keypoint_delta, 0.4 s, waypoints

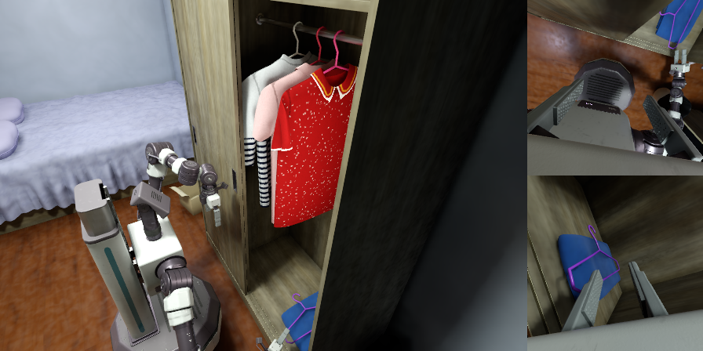R 109 1408 730, 57 11 82, 22 -97 -2, 44. L -227 903 992, 0 100 0, 51 0 -86, 104. Camera 1661, 0 57 82, 100 0 0

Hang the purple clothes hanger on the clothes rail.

R478555501514474500486471502 L500500500500500500500500500
